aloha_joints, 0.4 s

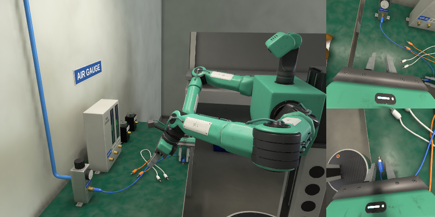R joints 95 35 -126 114 -93 27 -13, 487 -48 16, 2 53 -85, 100 -4 1, 28. L joints 118 62 -121 120 70 -60 -118, 599 305 212, 53 -3 -85, -5 -100 1, 28. Torso joints 572. Camera 455 1135 734, 12 -93 -34, -99 -12 1
[2.059, 1.077, -2.106, 2.098, 1.222, -1.055, -2.063, 0.26, 1.659, 0.608, -2.194, 1.986, -1.616, 0.465, -0.235, 0.25, 0.572]

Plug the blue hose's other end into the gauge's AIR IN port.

[2.059, 1.077, -2.106, 2.098, 1.222, -1.055, -2.063, 0.26, 1.659, 0.609, -2.193, 1.985, -1.610, 0.467, -0.240, 0.01, 0.572]
